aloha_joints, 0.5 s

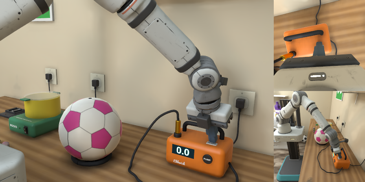R joints -50 49 81 -151 -30 -55, 474 585 106, 6 45 -89, 99 -13 0, 0. Torso joints 533. Camera 646 -128 399, -51 83 -22, 85 52 1
[-0.880, 0.863, 1.416, -2.640, -0.519, -0.958, 0.00, 0.533]

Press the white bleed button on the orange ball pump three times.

[-0.882, 0.839, 1.410, -2.686, -0.560, -0.907, 0.00, 0.532]
